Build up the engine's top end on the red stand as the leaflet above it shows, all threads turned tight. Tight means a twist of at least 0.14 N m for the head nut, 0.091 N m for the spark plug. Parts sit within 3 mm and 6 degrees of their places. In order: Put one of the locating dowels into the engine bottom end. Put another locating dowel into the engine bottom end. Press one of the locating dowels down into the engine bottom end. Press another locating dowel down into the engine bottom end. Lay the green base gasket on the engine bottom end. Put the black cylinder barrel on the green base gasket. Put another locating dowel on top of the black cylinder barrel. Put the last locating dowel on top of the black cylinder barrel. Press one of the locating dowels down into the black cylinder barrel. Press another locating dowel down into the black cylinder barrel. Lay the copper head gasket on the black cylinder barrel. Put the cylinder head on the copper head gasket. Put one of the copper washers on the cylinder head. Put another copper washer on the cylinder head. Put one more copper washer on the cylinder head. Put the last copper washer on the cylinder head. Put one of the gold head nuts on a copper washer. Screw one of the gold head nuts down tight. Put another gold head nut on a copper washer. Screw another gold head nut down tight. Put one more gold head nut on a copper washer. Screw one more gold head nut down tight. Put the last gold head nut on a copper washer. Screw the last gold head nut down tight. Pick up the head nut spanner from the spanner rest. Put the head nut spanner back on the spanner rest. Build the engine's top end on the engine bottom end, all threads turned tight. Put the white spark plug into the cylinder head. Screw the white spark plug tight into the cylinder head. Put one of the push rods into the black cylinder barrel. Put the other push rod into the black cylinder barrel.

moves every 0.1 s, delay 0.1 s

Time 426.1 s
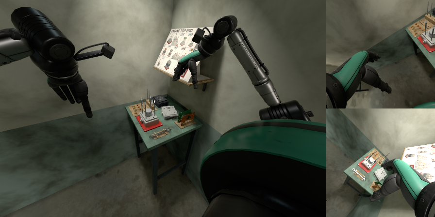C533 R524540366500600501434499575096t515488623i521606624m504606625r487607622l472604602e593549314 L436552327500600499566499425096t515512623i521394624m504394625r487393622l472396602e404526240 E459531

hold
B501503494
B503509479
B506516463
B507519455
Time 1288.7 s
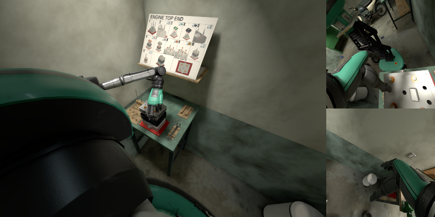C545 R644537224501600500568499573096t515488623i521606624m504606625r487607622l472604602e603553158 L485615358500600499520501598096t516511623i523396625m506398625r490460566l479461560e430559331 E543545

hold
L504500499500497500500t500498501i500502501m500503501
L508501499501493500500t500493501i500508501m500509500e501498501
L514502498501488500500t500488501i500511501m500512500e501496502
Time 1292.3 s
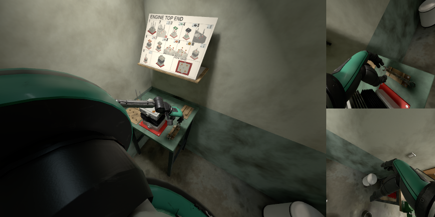C545 R644536224501600500568499573096t515488623i521606624m504606625r487607622l472604602e603553158 L519641358498600508408501462032t515477624i524430625m506430625r490460566l479461560e420566322 E543545

L501505501500481498500
L501505501499481498500
L501504501499482499500
L501502501499488500500
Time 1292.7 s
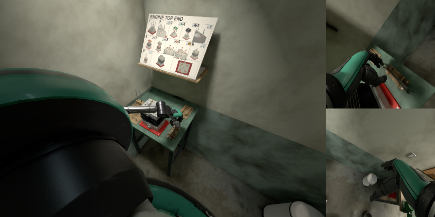C545 R644536224501600500568499573096t515488623i521606624m504606625r487607622l472604602e603553158 L519643358498600507421503438032t515477624i524430625m506430625r490460566l479461560e421573318 E543545

L500501500500495500500
hold
hold
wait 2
L501499500
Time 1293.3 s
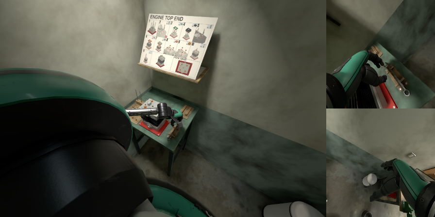C545 R644536224501600500568499573096t515488623i521606624m504606625r487607622l472604602e603553158 L519644358498600507426503433032t515477624i524430625m506430625r490460566l479461560e423576316 E543545

L501500500
L501500499
hold
hold
hold
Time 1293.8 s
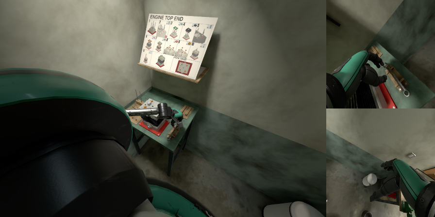C545 R644537224501600500568499573096t515488623i521606624m504606625r487607622l472604602e603553158 L520644358498600507426503433032t515477624i524430625m506430625r490460566l479461560e423576316 E543545

L500501501499492499500
L500503501499484499500
L501504501499480499500
L501504500499480499500
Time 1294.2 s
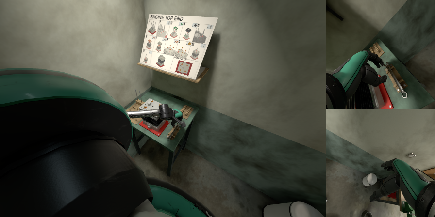C545 R644536224501600500568499573096t515488623i521606624m504606625r487607622l472604602e603553158 L520645358498600505436503423032t515477624i524430625m506430625r490460566l479461560e424579314 E543545

L500504501500480499500
L500504501500481500500
L500504501500481500500
L501503501500481499500
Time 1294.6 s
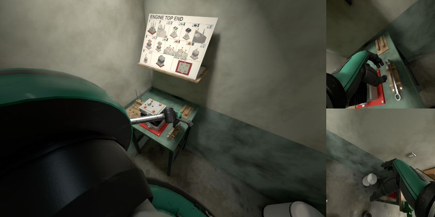C545 R644536224501600500568499573096t515488623i521606624m504606625r487607622l472604602e603553158 L520646359498600504460503408032t515477624i524430625m506430625r490460566l479461560e429587310 E543545

L501503500500481499500
L500503501499481500500
L500503501500481500500
L500502501500481500500
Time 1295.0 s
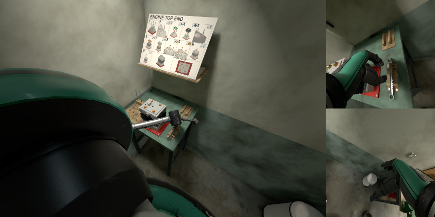C545 R644536224501600500568499573096t515488623i521606624m504606625r487607622l472604602e603553158 L520648359498600503487502401032t515477624i524430625m506430625r490460566l479461560e436593306 E543545

L500503501500481500500
L500503501500481500500e520508496
L500503501500480500500
L500502501500480500500
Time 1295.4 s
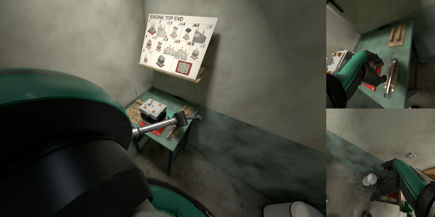C545 R644536224501600500568499573096t515488623i521606624m504606625r487607622l472604602e603553158 L520649360498600502514503401032t515477624i524430625m506430625r490460566l479461560e444597303 E543545

L500502501500480499500
L500502501500480500500
L500503501500480500500
L500502501500481500500
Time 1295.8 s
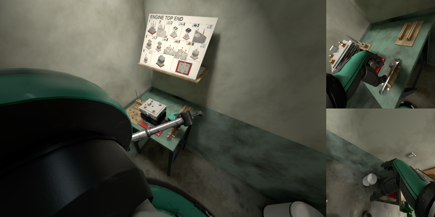C545 R644537224501600500568499573096t515488623i521606624m504606625r487607622l472604602e603553158 L520650360498600502542502409032t515477624i524430625m506430625r490460566l479461560e452600301 E543545

L499502501501481500500
L499502501500481500500
L500502501500481500500
L499502502500481501500
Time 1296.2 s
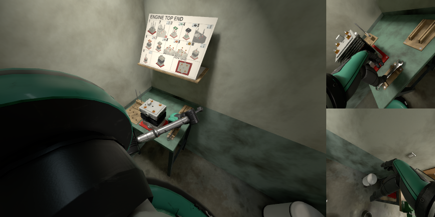C545 R644537224501600500568499573096t515488623i521606624m504606625r487607622l472604602e603553158 L520651360498600501565503424032t515477624i524430625m506430625r490460566l479461560e461601299 E543545

L499503502500482501500
L499506501500484500500
L500513500500488500500e512497502
L500519500500493500500
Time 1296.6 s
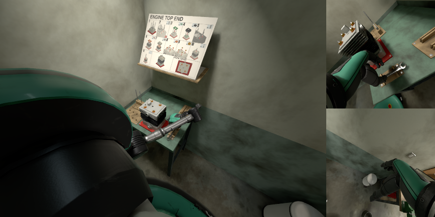C545 R644537224501600500568499573096t515488623i521606624m504606625r487607622l472604602e603553158 L519653361497600501581503442032t515477624i524430625m506430625r490460566l479461560e470601299 E543545

L499519501
L499515500
L500508500
hold
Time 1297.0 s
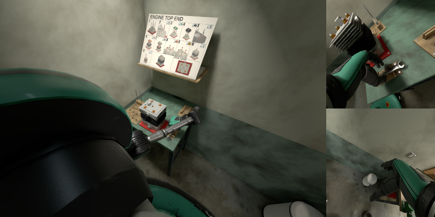C545 R644537224501600500568499573096t515488623i521606624m504606625r487607622l472604602e603553158 L519660361496600501584503445032t515477624i524430625m506430625r490460566l479461560e472600299 E543545

hold
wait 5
L500501500
L500503500
L501505500501500500500
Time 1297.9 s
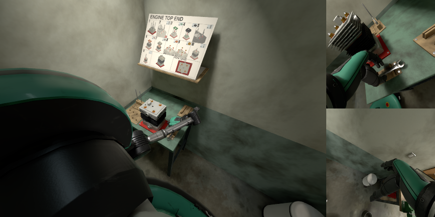C545 R644537224501600500568499573096t515488623i521606624m504606625r487607622l472604602e603553158 L519661361496600501583503445032t515477624i524430625m506430625r490460566l479461560e473600299 E543545

L501507500
L501508500
L500508500
L500508500
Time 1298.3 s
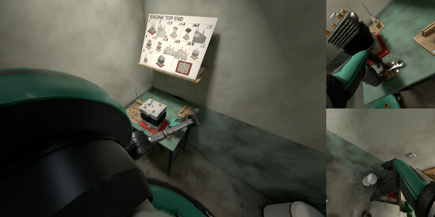C545 R644537224501600500568499573096t515488623i521606624m504606625r487607622l472604602e603553158 L519664361496600501583504445032t515477624i524430625m506430625r490460566l479461560e474600299 E543545

L500508499
L500506499
L501504500
hold
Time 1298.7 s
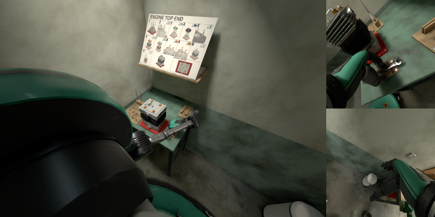C545 R644537224501600500568499573096t515488623i521606624m504606625r487607622l472604602e603553158 L520666361496600502583504445032t515477624i524430625m506430625r490460566l479461560e474600298 E543545

hold
hold
Lt500495500i500505500m500505500
hold
Lt500495500i500506500m500505500
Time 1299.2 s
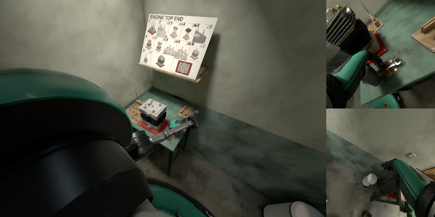C545 R644537224501600500568499573096t515488623i521606624m504606625r487607622l472604602e603553158 L520667361496600502583504445027t515475624i524433626m506433625r490460566l479461560e475600298 E543545

Lt500496500i500506500m500505500
Lt500496500i500506500m500505500
Lt500496500i500506500m500505500
Lt500496500i500506500m500505500
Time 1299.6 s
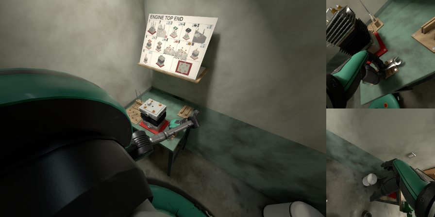C545 R644537224501600500568499573096t515488623i521606624m504606625r487607622l472604602e603553158 L520667361496600502583504445015t515469624i524440626m506439625r490460566l479461560e475600298 E543545

Lt500496500i500506500m500505500
Lt500501500i500501499m500503500
Lt501489497i499506498m500504498r500500499l500500499
Lt502478492i498510496m500508495r500500497l500500497
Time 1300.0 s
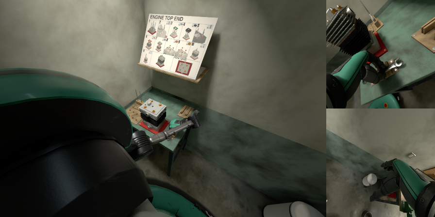C545 R644537224501600500568499573096t515488623i521606624m504606625r487607622l472604602e603553158 L520667361496600502583504445011t515469625i524443626m506443626r490460566l479461560e475600299 E543545

Lt503470487i497514494m499511493l501500497
Lt503472488r500500497
Lt503472489i496515494m499513494r500500497l501499498
L500499500l501500498
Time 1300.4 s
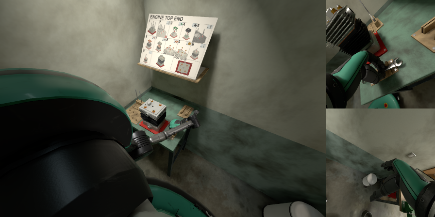C545 R644537224501600500568499573096t515488623i521606624m504606625r487607622l472604602e603553158 L520667361496600501583504445008t515466624i524444626m505443625r490460562l479461556e475600298 E543545

L500498500r500500497l500500498
L499496500
L499494500i498516493r500499497l500500498
L500491500
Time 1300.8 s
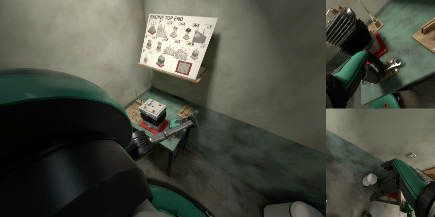C545 R644537224501600500568499573096t515488623i521606624m504606625r487607622l472604602e603553158 L520666361496600501583504445008t515466624i523443626m505443625r490460559l479460554e475600298 E543545

L500487500l500499498
L500483500
L500481500t504472488i496515494r499499499
L500482500
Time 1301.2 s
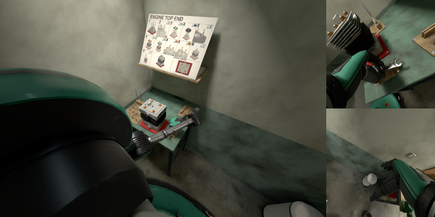C545 R644537224501600500568499573096t515488623i521606624m504606625r487607622l472604602e603553158 L520660361497600502583504445008t515466624i524444626m505443625r490459557l478459552e473600298 E543545

L500486500r500499499l500499499
L500492500
L500496500
Lr500499499
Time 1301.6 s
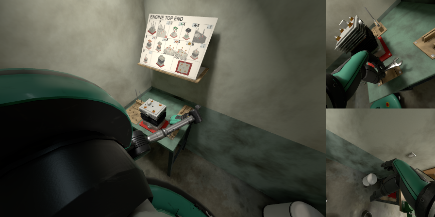C545 R644537224501600500568499573096t515488623i521606624m504606625r487607622l472604602e603553158 L520656361497600502583504445008t515466624i523443626m505443625r490458556l478458551e472600299 E543545

hold
hold
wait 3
L497493497501502499500
L493485494502505498500
